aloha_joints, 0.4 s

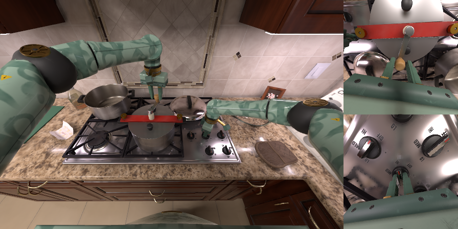R joints 83 28 -113 73 110 -72 7, 513 -201 35, 0 0 -100, -86 51 0, 13. L joints 104 8 -107 55 140 -101 59, 569 76 263, 0 0 -100, 28 96 0, 31. Torso joints 466. Base. Head 0 45. Camera 111 1 597, 71 0 -71, 0 -100 0
[1.815, 0.138, -1.876, 0.958, 2.442, -1.763, 1.037, 0.28, 1.454, 0.495, -1.974, 1.278, 1.922, -1.259, 0.125, 0.12, 0.466, 0.000, 0.000, 0.000, 0.001, 0.785]

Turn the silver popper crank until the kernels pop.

[1.907, 0.259, -2.036, 1.090, 2.504, -1.644, 1.610, 0.28, 1.455, 0.498, -1.972, 1.271, 1.927, -1.263, 0.119, 0.00, 0.466, 0.000, 0.000, 0.000, 0.002, 0.785]
